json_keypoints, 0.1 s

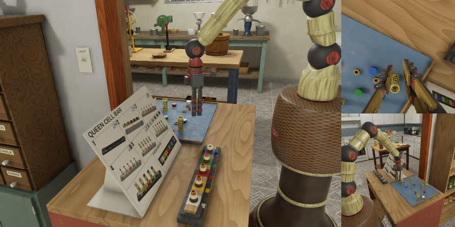R 597 12 111, -1 1 -100, -14 99 1, 24. Base. Camera 750 1093 595, -3 -91 -42, -100 5 -4
{"arm": {"points": [597.9, 11.6, 230.8, 599.9, -9.4, 110.6, 594.0, 34.1, 110.9]}, "base": [0.0, 0.0, 0.000]}

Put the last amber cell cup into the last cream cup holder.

{"arm": {"points": [597.7, -47.6, 227.6, 602.6, -69.5, 107.7, 591.7, -26.9, 107.5]}}
